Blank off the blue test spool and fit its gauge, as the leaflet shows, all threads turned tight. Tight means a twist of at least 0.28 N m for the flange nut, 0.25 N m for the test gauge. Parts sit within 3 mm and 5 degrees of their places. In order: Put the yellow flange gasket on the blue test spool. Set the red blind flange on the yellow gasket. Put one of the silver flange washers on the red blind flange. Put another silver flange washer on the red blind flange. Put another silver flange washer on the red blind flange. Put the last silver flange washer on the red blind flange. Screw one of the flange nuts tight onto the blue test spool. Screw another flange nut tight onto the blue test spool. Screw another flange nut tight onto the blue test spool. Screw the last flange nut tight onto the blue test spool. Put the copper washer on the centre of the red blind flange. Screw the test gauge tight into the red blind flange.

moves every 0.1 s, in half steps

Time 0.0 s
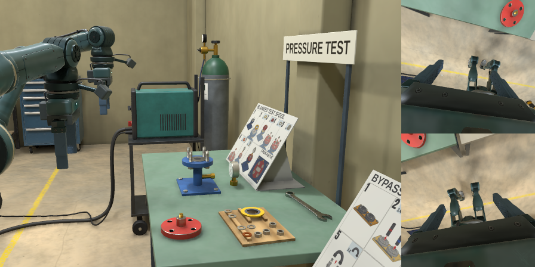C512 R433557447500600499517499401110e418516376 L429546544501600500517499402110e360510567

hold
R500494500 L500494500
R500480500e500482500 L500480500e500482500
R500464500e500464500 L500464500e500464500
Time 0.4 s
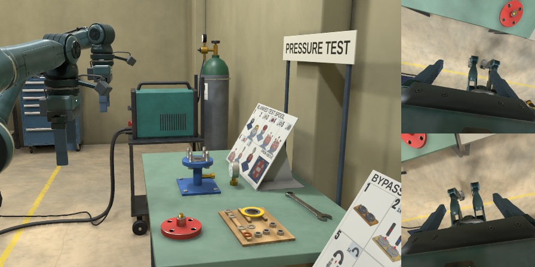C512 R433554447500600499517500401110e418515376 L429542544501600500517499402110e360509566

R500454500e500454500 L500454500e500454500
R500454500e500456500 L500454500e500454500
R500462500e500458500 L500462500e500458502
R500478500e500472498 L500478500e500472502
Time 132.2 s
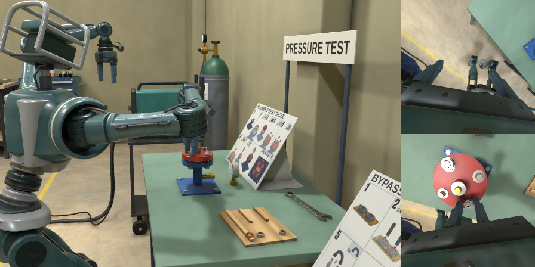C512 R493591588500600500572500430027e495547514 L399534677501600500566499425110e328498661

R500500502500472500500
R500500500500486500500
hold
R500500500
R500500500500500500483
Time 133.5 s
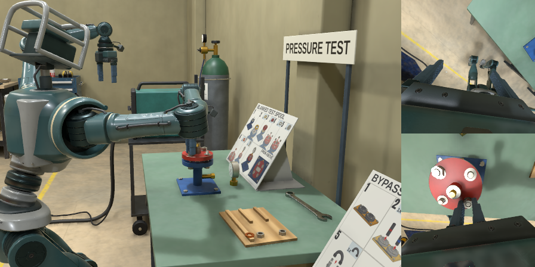C512 R493591588500600500538500407018e495547515 L399533677501600500566499425110e328498661

R500500502500610502500
R500500502500610502500e498490498
R500500502500612502500
R500500502500610502500
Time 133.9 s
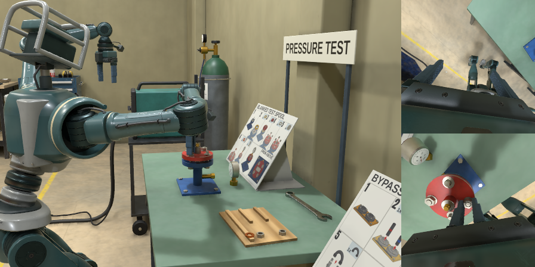C512 R493591588500600500459500409018e495546514 L399534677501600500566499425110e328498661

R500500502500610502500
R500500502502612502500
R500500502502612502500
R500500502500610502500e498488498
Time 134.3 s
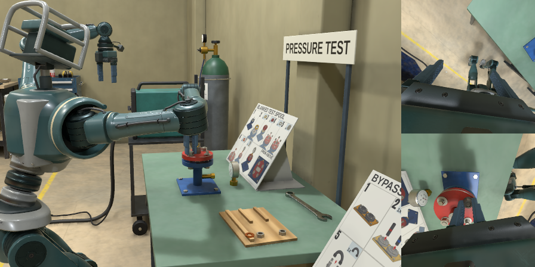C512 R493591588500600500406500466018e495545514 L399533677501600500566499425110e328498661

R500500502500610502500
R500500502500612502500
R500500502500612502500
R500500502500610502500
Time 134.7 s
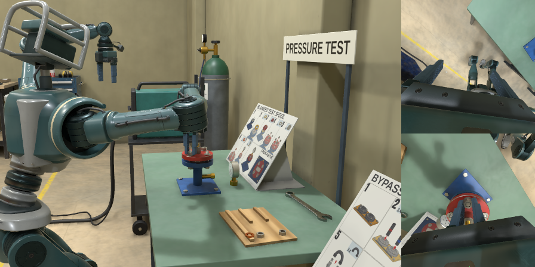C512 R493591588500600499410501544018e495544514 L399533677501600500566499425110e328498661

R500500502502612502500
R500500502502612502500e498490498
R500500502502612502500
R500500502500610502500
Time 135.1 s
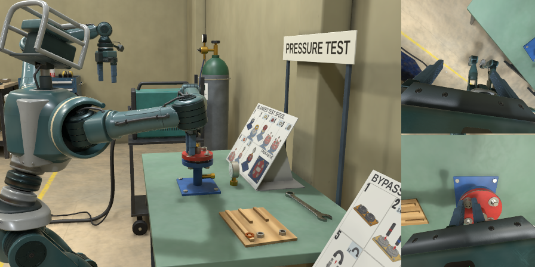C512 R493591588500600500470501595018e495542514 L399533677501600500566499425110e328498661

R500500502500610502500
R500500502502610502500
R500500502502612502500e498492500
R500500500502612502500
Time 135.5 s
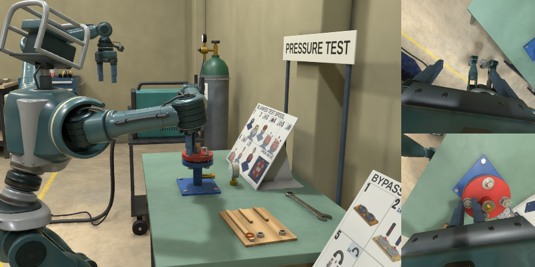C512 R493592588500600500548500588018e494541514 L399534677501600500566499425110e328498661

R500500500500610502500
R500500500500602502500
R500500502500566500500
R500500500500528500500
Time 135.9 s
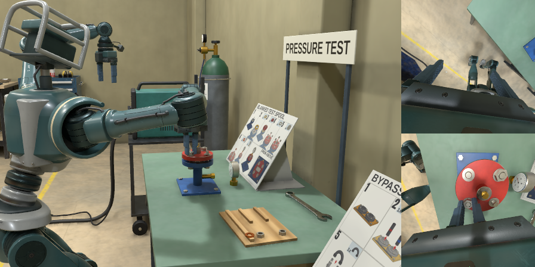C512 R493592588500600500592500538018e494540514 L399534677501600500566499425110e328498661

hold
hold
R500500500500498500510
R500500500500498500509
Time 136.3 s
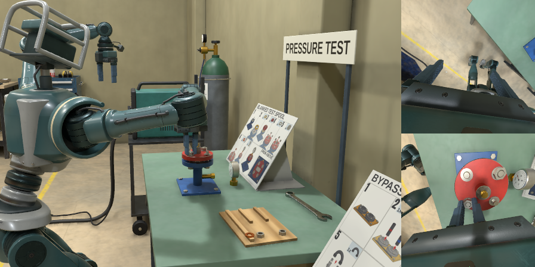C512 R493592588500600500593500536019e494540514 L399534677501600500566499425110e328498661

hold
hold
R500500500500492500500e498492500
R500500500500454500500
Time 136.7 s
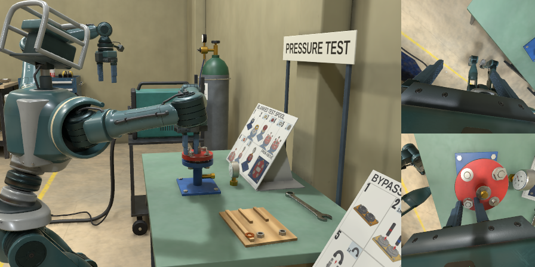C512 R493592589500600500592500538027e494540514 L399534677501600500566499425110e328498661

R500500500500412500500
R500500500500390500500
R500500500500386500500
R500500500500386498500
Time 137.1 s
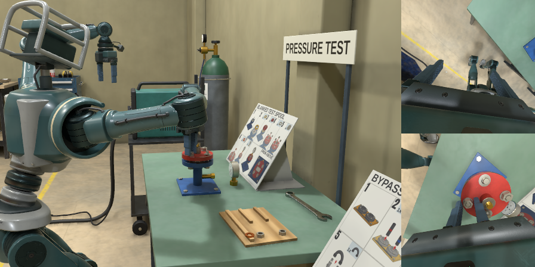C512 R493591589499600500545500589027e494541514 L399534677501600500566499425110e328498661

R500500500500384498500e500500500
R500500500500386498500
R500500500500384500500
R500502500500384500500
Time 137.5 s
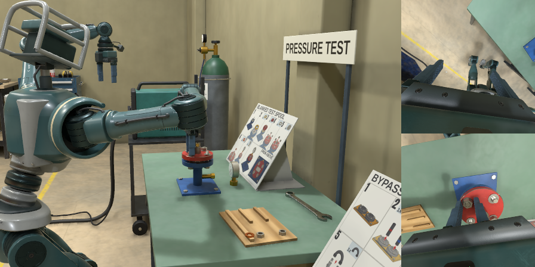C512 R493592589500600500463500593027e495542514 L399534677501600500566499425110e328498661

R500500500500386498500
R500500500500386498500
R500500500500384498500e500502500
R500500500500386500500
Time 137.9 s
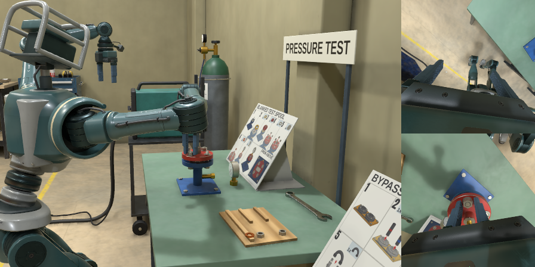C512 R493592589500600500406501535027e495544514 L399534677501600500566499425110e328498661

R500500500500386500500
R500500500500386500500
R500500500500386498500e500502498
R500500500500386498500
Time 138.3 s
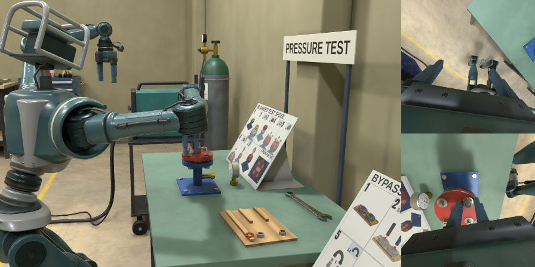C512 R493592589500600500411500454027e495545514 L399534677501600500566499425110e328498661

R500500500500386500500
R500500500500384500500
R500500500500386500500e500500500
R500500500500384498500
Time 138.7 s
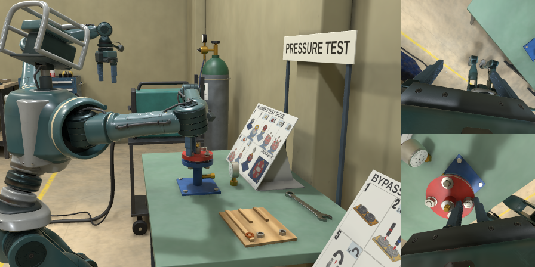C512 R493592589500600500474500403027e495546514 L399533677501600500566499425110e328498661

R500500500500386498500
R500500500500386500500
R500500500500390500500
R500500500500412498500
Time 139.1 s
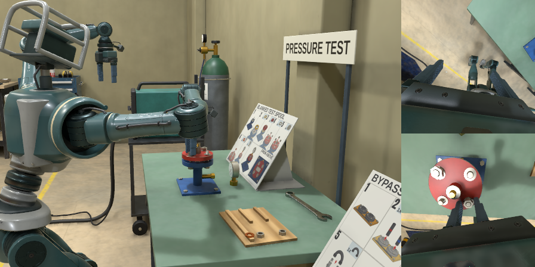C512 R493592589500600500553500415027e495548515 L399534677501600500566499425110e328498661

R500500500500440498500
R500500500500464500500
R500500500500478500500
hold
